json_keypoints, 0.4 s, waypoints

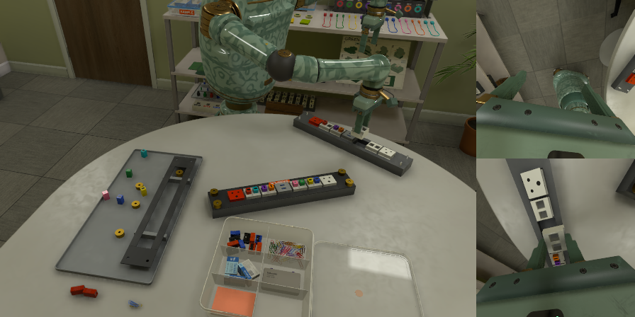R 609 -100 103, -1 0 -100, -10 -99 1, 36. L 435 294 234, 0 0 -100, 0 -100 0, 110. Base. Camera 940 -1182 763, -50 62 -61, 78 63 1
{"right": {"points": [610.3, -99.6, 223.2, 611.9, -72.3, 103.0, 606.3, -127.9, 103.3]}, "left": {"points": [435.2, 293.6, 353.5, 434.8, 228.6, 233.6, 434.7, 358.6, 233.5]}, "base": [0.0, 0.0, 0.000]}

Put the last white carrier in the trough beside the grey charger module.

{"right": {"points": [618.1, -82.3, 192.1, 620.1, -59.8, 72.0, 615.8, -105.5, 72.1]}, "left": {"points": [434.9, 293.2, 353.7, 434.5, 228.0, 233.9, 434.4, 358.0, 233.6]}}
